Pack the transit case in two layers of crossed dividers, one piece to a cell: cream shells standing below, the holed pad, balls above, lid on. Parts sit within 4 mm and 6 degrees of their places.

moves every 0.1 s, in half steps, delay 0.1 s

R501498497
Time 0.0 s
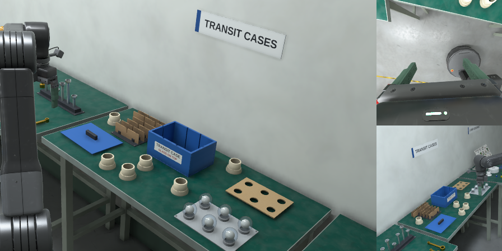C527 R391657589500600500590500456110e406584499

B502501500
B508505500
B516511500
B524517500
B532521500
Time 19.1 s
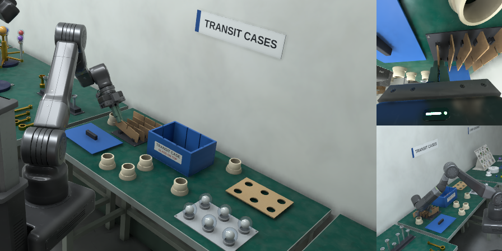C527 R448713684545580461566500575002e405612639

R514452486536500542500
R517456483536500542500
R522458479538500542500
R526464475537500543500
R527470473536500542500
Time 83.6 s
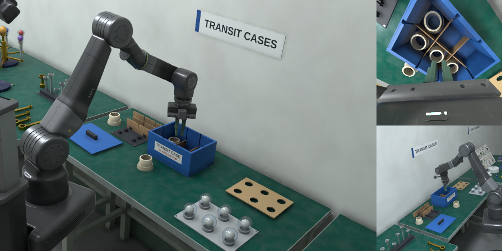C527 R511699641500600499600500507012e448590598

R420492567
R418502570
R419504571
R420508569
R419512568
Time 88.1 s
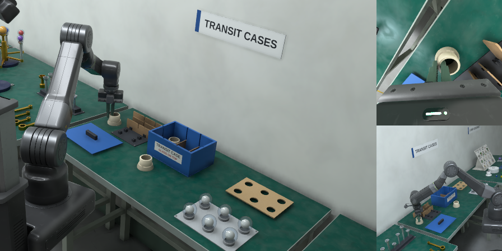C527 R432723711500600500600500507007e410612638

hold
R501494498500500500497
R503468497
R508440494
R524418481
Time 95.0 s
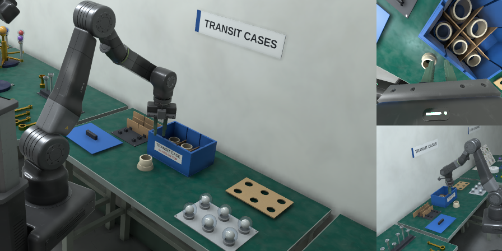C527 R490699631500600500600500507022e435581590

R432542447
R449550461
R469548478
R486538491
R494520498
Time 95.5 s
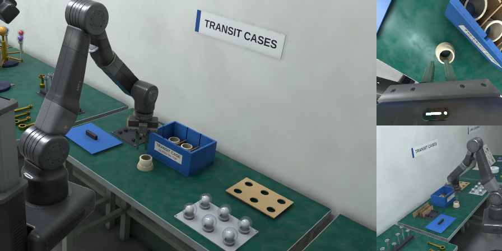C527 R476711620500600500600500507022e430579587

hold
R498498499
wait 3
R500500500
R501500498
hold
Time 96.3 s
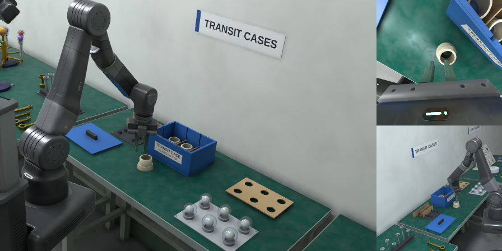C527 R476713620500600500600500507022e431580588

hold
hold
R499516502
R500532503
R499540502
R500538500
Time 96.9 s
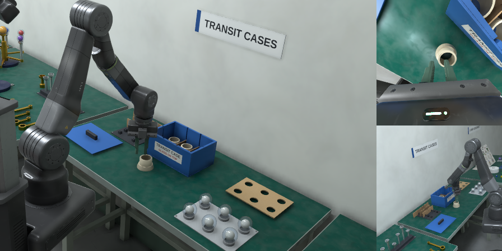C527 R477716620500600500600500507022e433581591

R498530499
R498522499
hold
R498502499
hold
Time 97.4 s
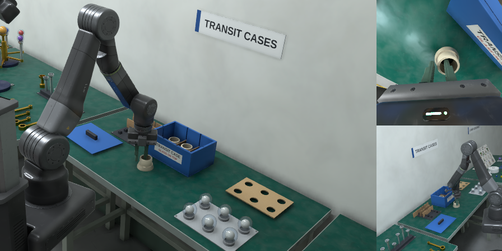C527 R477723621500600500600500507022e437585596

R498500499500500500484
hold
hold
hold
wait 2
R498484499501500498497
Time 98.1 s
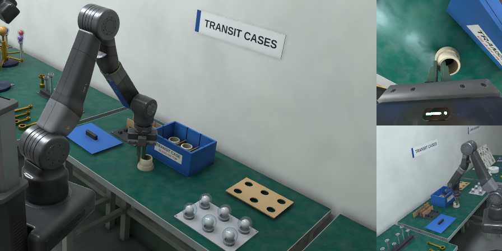C527 R477724621500600500600500507007e437585596

R498460499
R503434500500500500500
R509416502
R521406506
R531406510
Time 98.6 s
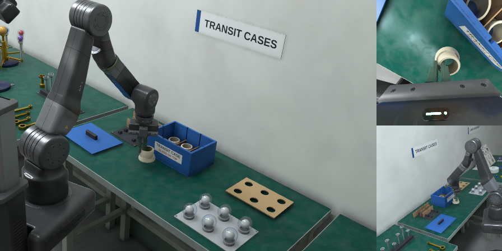C527 R478711621500600500600500507006e431580588

R545414514
R560424518
R574436524
R581450527
R588466528500500500506
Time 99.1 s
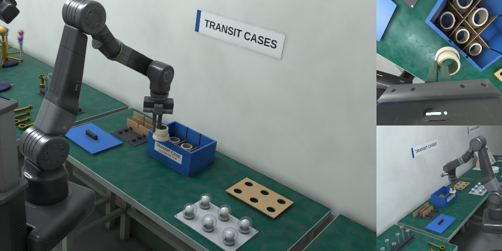C527 R491689625500600500600500507006e430577582

R593480529
R594492530
R593504532
R587518529
R576528523
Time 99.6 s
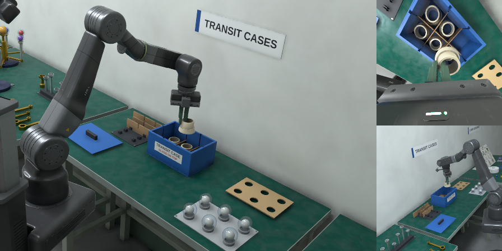C527 R516685634499600500600501507007e445586591

R556532517
R531530510
R512522504
hold
hold
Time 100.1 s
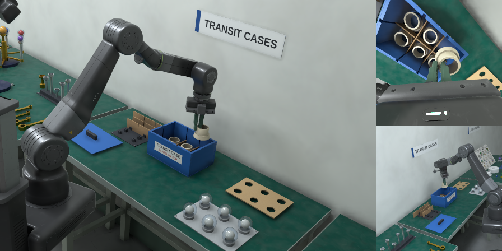C527 R530693638499600500600501507007e456595597

hold
hold
hold
R496498499
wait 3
R496522499
R497546497
R501560498
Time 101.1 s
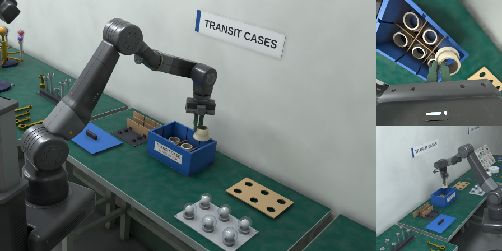C527 R529695638500600500600500507007e456595598

R504558498
R503552500
R502544501
R500540500
R498540499
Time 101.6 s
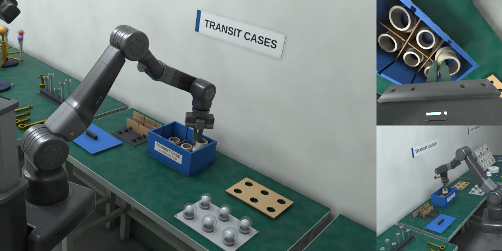C527 R530710638500600500600500507007e462601601

R497542497
R496544499
R497534500
R497524500
hold
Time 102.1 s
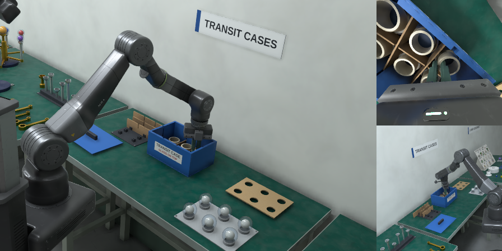C527 R530721638500600500600500507007e465606604

hold
hold
R498498499498500499510
R498498499498500499506
hold
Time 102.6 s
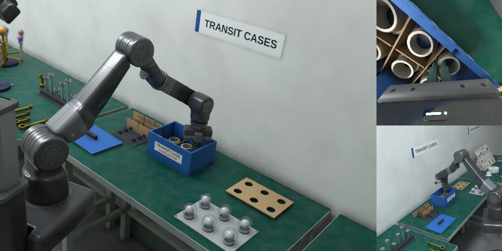C527 R530723638500600499600500507007e465606605

hold
hold
hold
R498494499
R498470499
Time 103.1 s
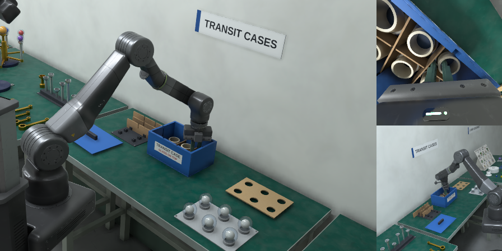C527 R530723638500600499600500507013e465606605

R498440499
R497410500
R501400496500498500500
R522412476500488500500
R548438454500478500540
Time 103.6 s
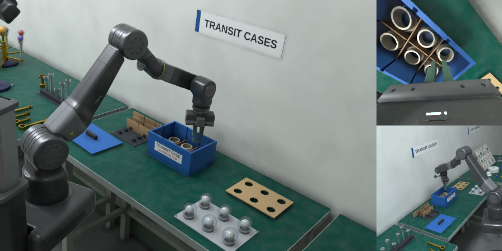C527 R531703637500600500600500508013e460599600

R570472436502474501540
R578498429500472500540
R581516426500470500540
R579522428500470500540
R579524425500472500523
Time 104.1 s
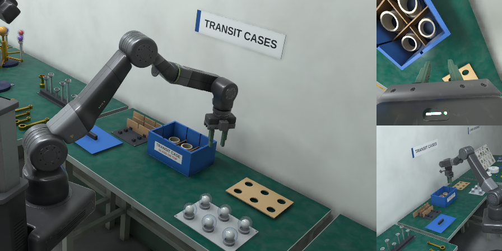C527 R551700620500600500594500533051e469602593

R578526427500472497500
R579530428500472497500
R578532429500472500500
R578534429500470500500
R575534430500470497500
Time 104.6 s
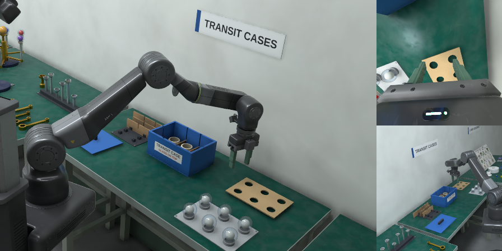C527 R573709601499600500582501557063e486616586

R573532433500474497500
R566530438500476500500
R552526452500480500500
R535518467501486498500
R517506483
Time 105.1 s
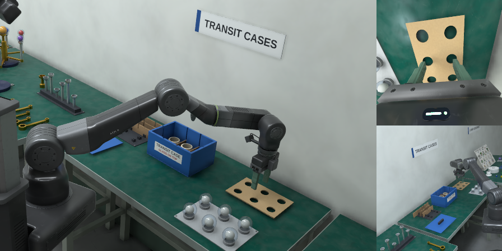C527 R590717585499600500567500574063e500635579

R502500494498498499500
hold
R497498500
R498500499
R497518500
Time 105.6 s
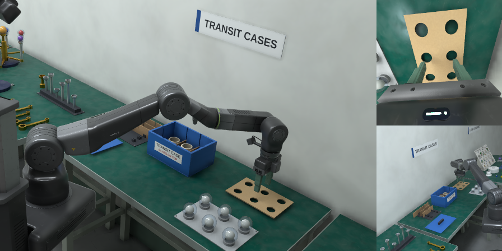C527 R592718584500600500566500575063e501638578

R494536501
R494542501
R497536500501500498500
R497530500
R497524500
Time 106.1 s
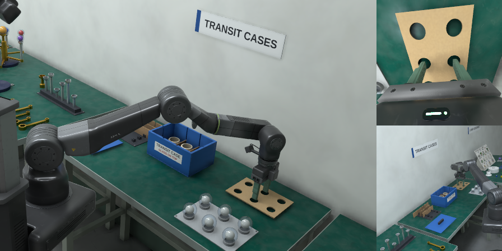C527 R591727584500600500566500575063e502641578

R497512500
R498502499
hold
R498498499500500500480
hold
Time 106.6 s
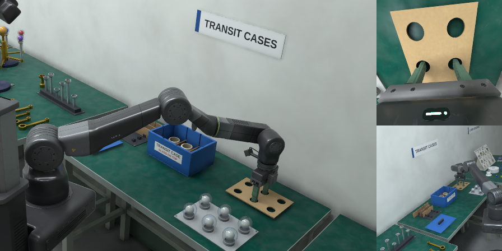C527 R591730584500600500566500575063e503643578

hold
R496496499
hold
hold
R498486499500500500495
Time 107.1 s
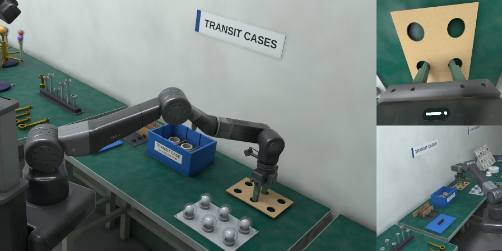C527 R591730584500600500566500575047e503642578

R497464500
R491438505
R480422515
R465418531
R448424545
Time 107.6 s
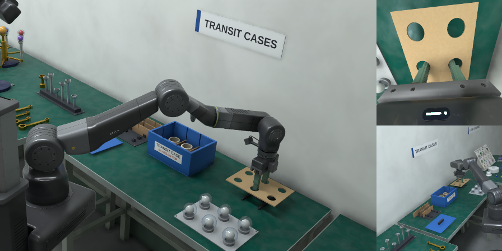C527 R589716587500600500566500575047e500636579

R435434555
R428446563
R424456567
R423466569
R420472569
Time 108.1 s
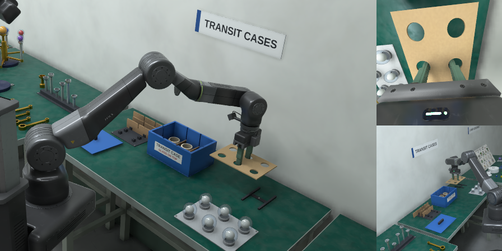C527 R571702603500600500566500575047e486616585

R419478571
R418482572
R418486572
R421488572
R421492572
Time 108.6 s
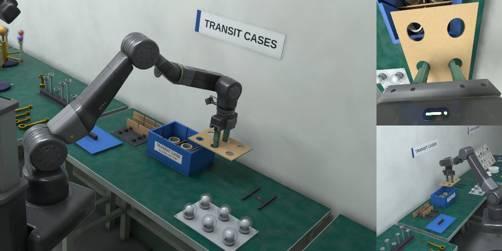C527 R550697622500600500566500575047e471603592

R419496574
R418500572
R420502569
R426506566
R439508556
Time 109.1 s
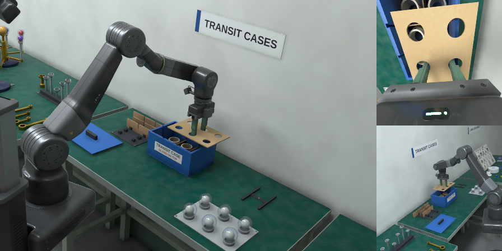C527 R529698642500600500566500575047e458597600

R456514539
R474510520
R489504507
hold
hold
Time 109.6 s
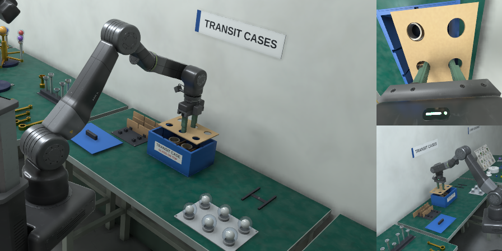C527 R521700649500600500566500575047e454597604

hold
R486502486502500494500
R476506473503500490500
R474502469503500490500
R480502474502500491500
R489508486
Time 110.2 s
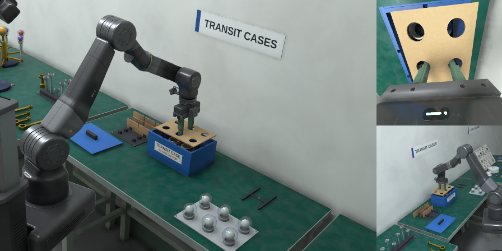C527 R518701645505600502566495575047e450593600

R494514495
R494514498
R491508498
R491508498500500503500
R496512499499500507500
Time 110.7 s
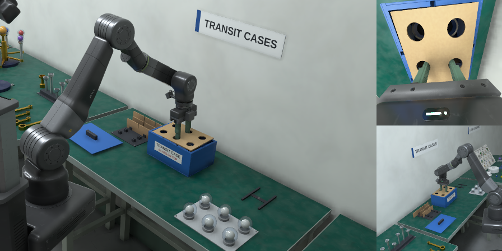C527 R516704643507600502566494575047e449592600

R498516499498500509500
R498516499498500506500
R498520499499500504500
R500528500499500504500
R500532500
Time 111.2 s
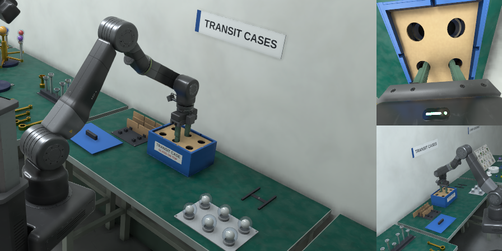C527 R516709643501600501566498575047e452595602

R498530499
R497528497
R498526499
R497520500
R497516500
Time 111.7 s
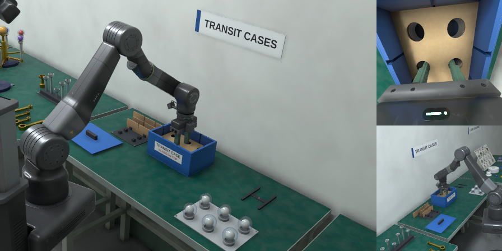C527 R516717643500600500566500575047e455599605

hold
hold
hold
R498500499500500500512
hold
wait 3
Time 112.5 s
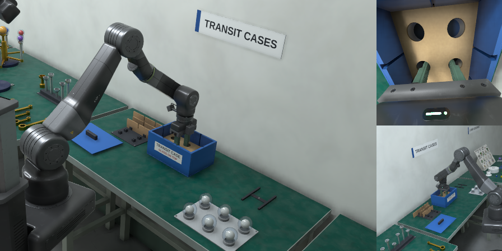C527 R516719643500600500566500575047e456600606

R498498499
R498482499
R498456499
R497428500
R495408503
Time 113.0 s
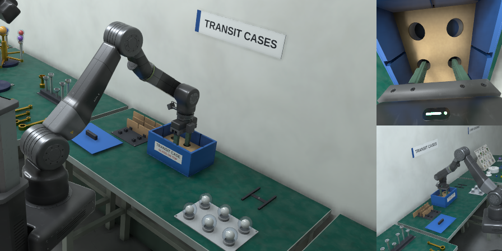C527 R516716643500600500566500575059e455598605

R481416523
R462444557
R447474584500500500462
R443492593
R441502591
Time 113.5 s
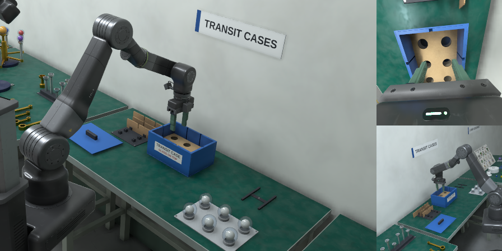C527 R509699654500600500566500575059e446593604

R441504591
R441508591
R442510590
R444514591
R444516591
